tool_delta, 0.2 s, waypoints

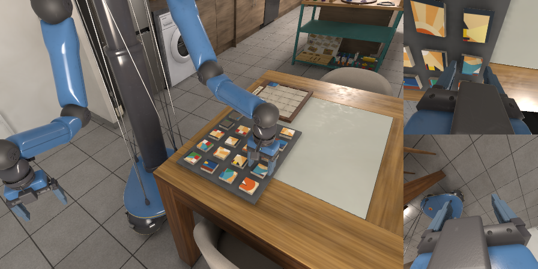R -522 597 421, 0 100 0, -87 0 -49, 94. L 160 652 588, 0 100 0, 78 0 -63, 66. Base. Camera 1452, -5 64 77, 100 8 0

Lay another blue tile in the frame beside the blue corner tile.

R500500500 L500500507500500500500 B500500500
